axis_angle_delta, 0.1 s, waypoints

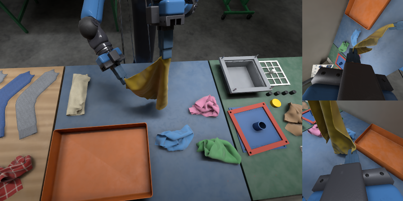R 452 -70 222, 65 55 -52, 73 -64 23, 2. L 465 68 400, 57 11 -81, -73 -39 -56, 2. Base. Camera 738 10 704, -39 5 -92, 0 100 6

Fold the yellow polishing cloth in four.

right position: -0.4 -0.8 1.8; rotation: -0.90 0.18 0.41 6.1; gripper: 0.0
left position: -0.5 0.8 0.1; rotation: -0.13 0.31 -0.94 4.2; gripper: 0.0
base: 0.0 0.0 0.0
